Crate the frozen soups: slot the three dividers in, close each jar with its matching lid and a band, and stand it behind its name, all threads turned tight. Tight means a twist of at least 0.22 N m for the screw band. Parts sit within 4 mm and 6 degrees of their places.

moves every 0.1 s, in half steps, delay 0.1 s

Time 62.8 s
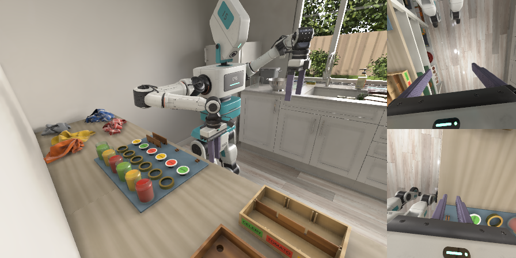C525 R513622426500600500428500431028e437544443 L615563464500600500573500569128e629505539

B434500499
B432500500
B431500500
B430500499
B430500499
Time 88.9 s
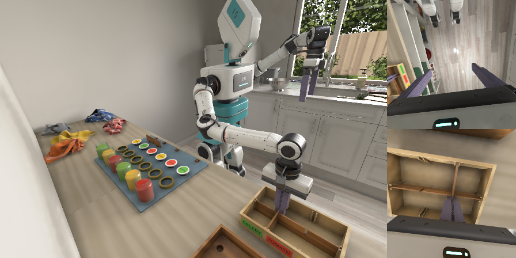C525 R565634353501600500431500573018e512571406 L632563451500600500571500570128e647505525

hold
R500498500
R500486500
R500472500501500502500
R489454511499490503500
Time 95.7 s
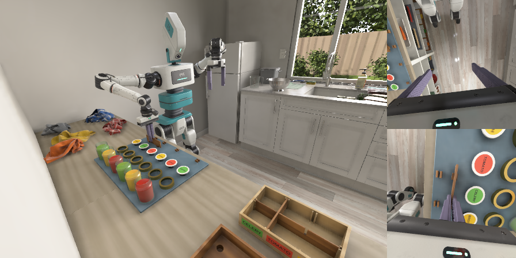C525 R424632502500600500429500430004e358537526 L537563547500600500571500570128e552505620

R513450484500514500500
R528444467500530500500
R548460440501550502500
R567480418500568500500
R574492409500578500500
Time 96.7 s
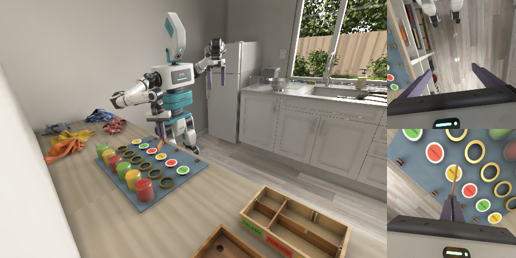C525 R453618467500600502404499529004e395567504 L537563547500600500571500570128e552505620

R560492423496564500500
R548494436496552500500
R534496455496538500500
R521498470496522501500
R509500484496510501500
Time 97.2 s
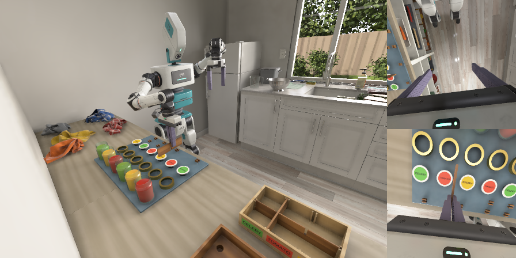C525 R467616450500600501431499572004e415566500 L538563547500600500571500570128e552505620

hold
hold
hold
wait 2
B501500500
B505500500
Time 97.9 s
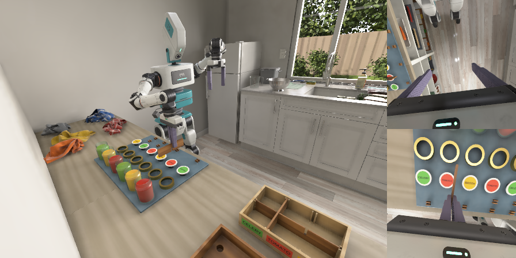C525 R468616449499600500432500574004e416565500 L538563547500600500571500570128e552505620

B513500500
B520500500
B527500500
B533500500
B539500500
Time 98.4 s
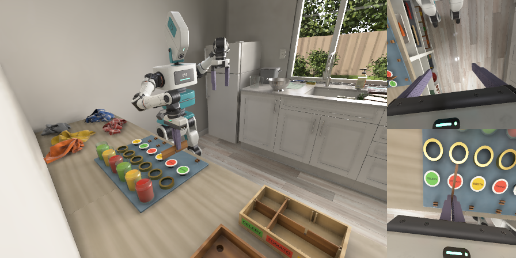C525 R476616440500600500432500574004e424565491 L546563539500600500571500570128e561505612

B545500500
B550500500
B554500500
B558500501
B562500501
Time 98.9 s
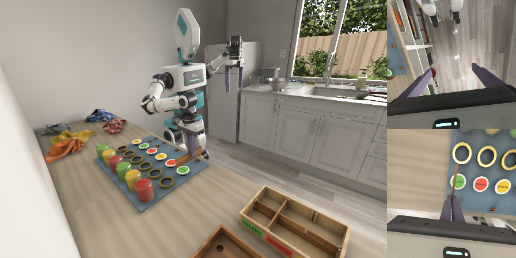C525 R496616420500600500432500574004e444565471 L566563518500600500571500570128e581505591

B565500500
B567500500
B569500500
B570500500
B570500500
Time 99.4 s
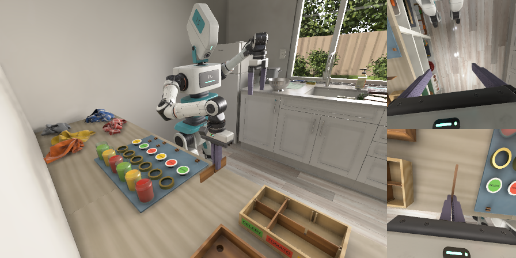C525 R523616393499600500432500574004e471565444 L593563491500600500571500570128e608505564

B570500501
B569500501
B568500500
B565500500
B562500500
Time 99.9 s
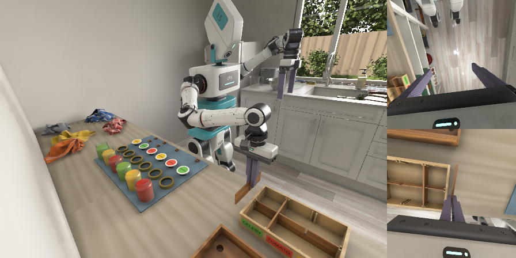C525 R551616365499600500432500573004e498565417 L620563464500600500571500570128e635505537

B559500500
B555500500
B550500500
B545500500
B539500500
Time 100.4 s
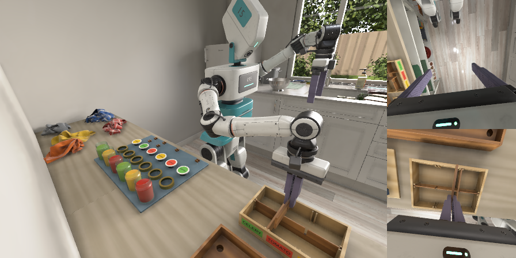C525 R572616344499600500432500573004e519565396 L641563443500600500571500570128e656505516

B533500500
B527500500
B521500501
B514500501
B507500500
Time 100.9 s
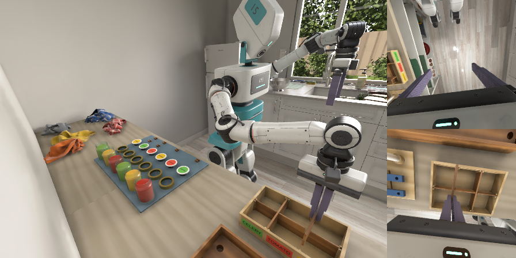C525 R582616334499600500432500573004e529565386 L652563433500600500571500571128e666505506

hold
hold
hold
hold
hold
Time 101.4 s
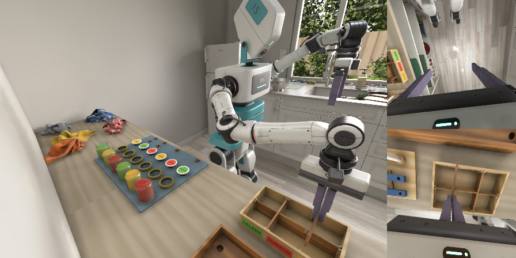C525 R582616334499600500432500573004e529565385 L651563433500600500571500570128e666505506

R490500508502496499500
R483500517503494497500
R485504512504498494500
R493506505508502493500
R498506501
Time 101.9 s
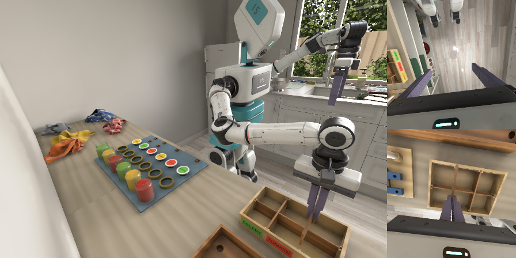C525 R579617337504600504431500572004e525567386 L651563433500600500571500570128e666505506

R501504502
hold
hold
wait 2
R499502498499496498500
R499504498
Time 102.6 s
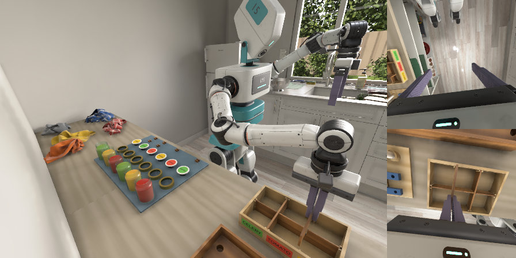C525 R579618337504600504431500572004e524567386 L651563433500600500571500571128e666505506

R498506501500502500500
R501508502
R500510500
R500510500
R499508498
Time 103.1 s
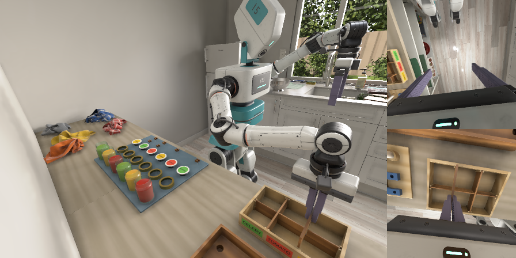C525 R579620337504600504431500572004e524568386 L651563433500600500571500570128e666505506

R499504498
R499504498
R500506500
R500506500
R500506500
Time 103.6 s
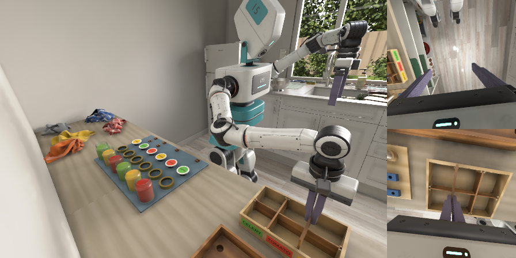C525 R579621337504600504431500572004e524568386 L651563433500600500571500570128e666505506

R500508500
R500510500498500501500
R500510500497500503500
R501510502495500504500
R501512502497500503500
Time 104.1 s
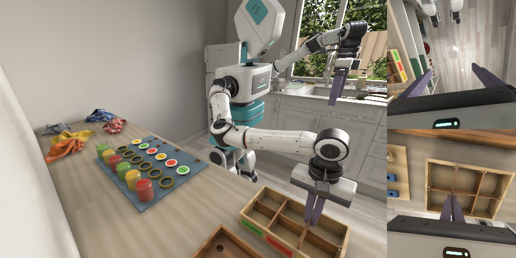C525 R579624337503600502431500572004e524569387 L651563433500600500571500571128e666505506

R500512500497500503500
R502510499
R500510500
R500510500
R500510500
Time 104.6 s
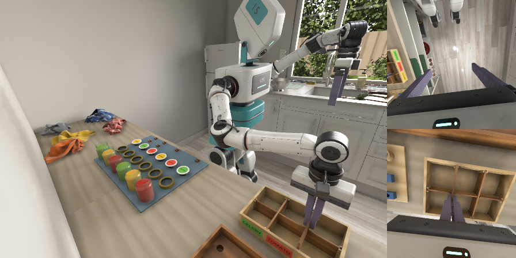C525 R579627337501600500431500572004e524570387 L651563433500600500571500570128e666505506

R500512500
R500512500
R500510500
R500510500
R500510500
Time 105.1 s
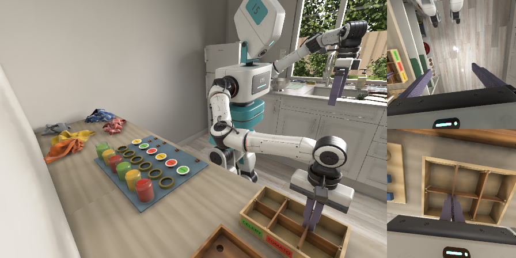C525 R579630337501600500431500572004e524572387 L651563433500600500571500570128e666505506

R500510500
R500510500
R500512500
R500512500
R500510500
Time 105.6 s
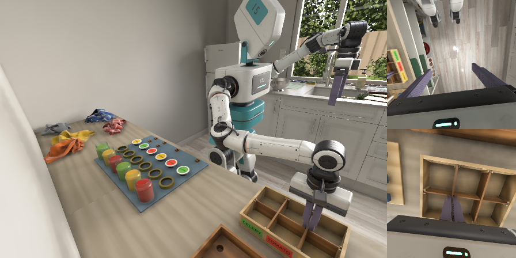C525 R579633337501600500431500572004e524573388 L651563433500600500571500570128e666505506

hold
R500504500500500500500
hold
hold
R500500500
hold
hold
hold
R500500500500500500520
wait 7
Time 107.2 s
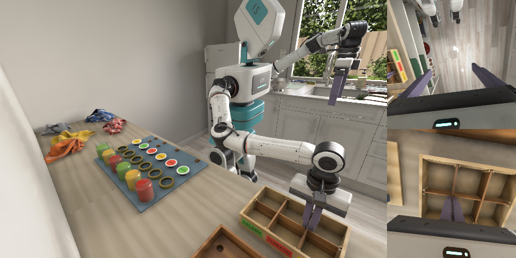C525 R579633337500600500431500572012e524573388 L651563433500600500571500570128e666505506

hold
hold
hold
R500488500
R498472501
R483452500500488500500
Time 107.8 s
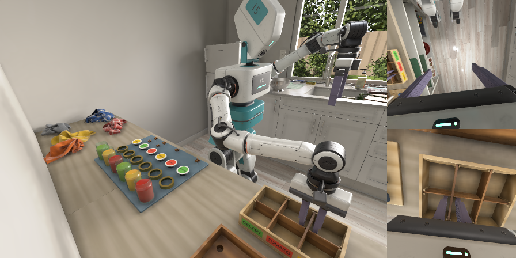C525 R579631337500600500431500572024e523572387 L651563433500600500571500570128e666505506

R464440501500472500540
R445456502501458502540
R435484504503448501540
R445500502502456499540
R464502501500470500531
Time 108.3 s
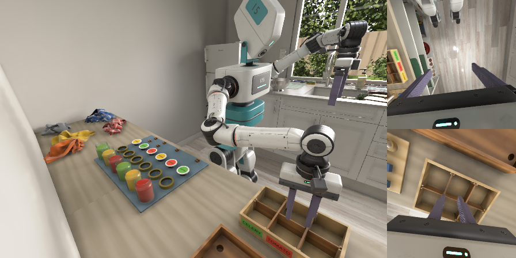C525 R566622337500600500411500545060e511567388 L651563433500600500571500570128e666505506

R484500502500484500500
R494500500
hold
hold
hold
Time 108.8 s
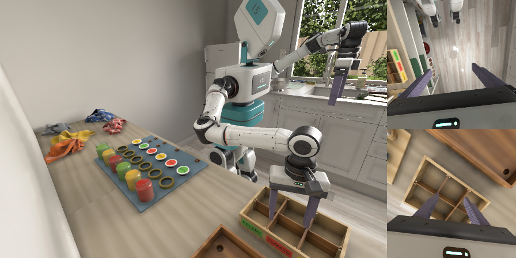C525 R563622337500600500406500535080e509566389 L651563433500600500571500571128e666505506

hold
B499500500
B494500500
B487500500
B479500500
B472500500
B465500499
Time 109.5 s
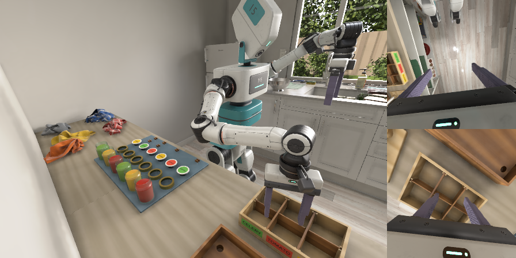C525 R558622342500600500406500535080e503566395 L647563438500600500571500570128e660505512

B459500499
B453500500
B447500500
B442500499
B439500499
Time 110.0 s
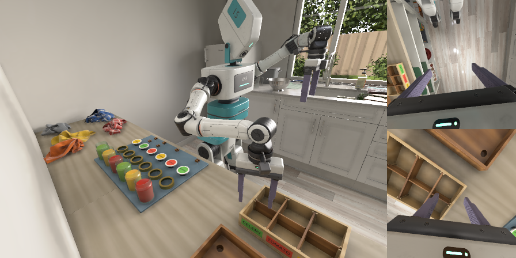C525 R540622361500600500407500536080e483566414 L628563456500600500571500570128e640505531

B436500499
B433500500
B431500500
B431500499
B431500499
